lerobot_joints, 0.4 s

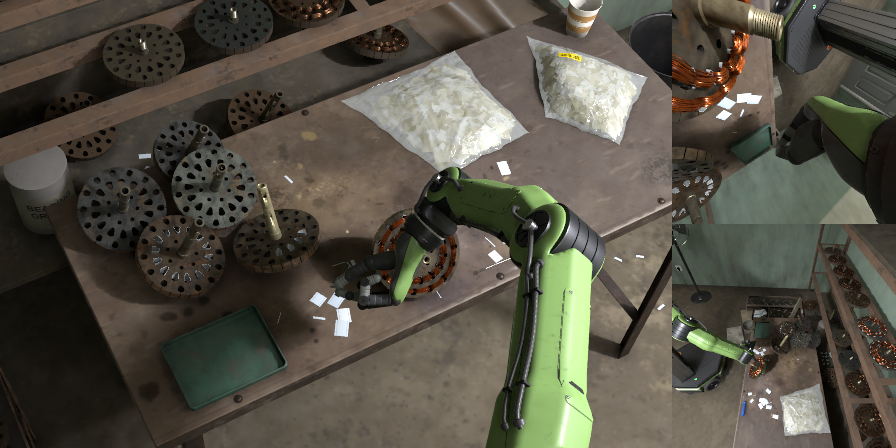R joints -51 90 58 74 -64, 364 -563 118, 91 33 -26, -42 67 -62, 0, tips 15 41 124, 16 55 125, 6 44 71, -10 40 63. Torso joints 578. Camera 177 244 1447, 14 -56 -82, -96 -28 3
{"j1.pos": -50.8, "j2.pos": 90.0, "j3.pos": 57.7, "j4.pos": 73.7, "j5.pos": -63.5, "grip.pos": 0, "thumb_x.pos": 15.1, "thumb_y.pos": 41.0, "thumb_z.pos": 123.8, "index_x.pos": 16.4, "index_y.pos": 54.9, "index_z.pos": 125.3, "middle_x.pos": 6.0, "middle_y.pos": 43.6, "middle_z.pos": 70.6, "ring_x.pos": -9.9, "ring_y.pos": 40.3, "ring_z.pos": 62.5, "t1.pos": 578.4}

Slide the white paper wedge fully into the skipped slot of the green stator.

{"j1.pos": -52.4, "j2.pos": 90.8, "j3.pos": 41.3, "j4.pos": 83.9, "j5.pos": -52.6, "grip.pos": 0, "thumb_x.pos": 15.3, "thumb_y.pos": 42.5, "thumb_z.pos": 123.0, "index_x.pos": 16.6, "index_y.pos": 53.0, "index_z.pos": 124.7, "middle_x.pos": 5.9, "middle_y.pos": 43.6, "middle_z.pos": 70.5, "ring_x.pos": -9.9, "ring_y.pos": 40.4, "ring_z.pos": 62.4, "t1.pos": 581.5}
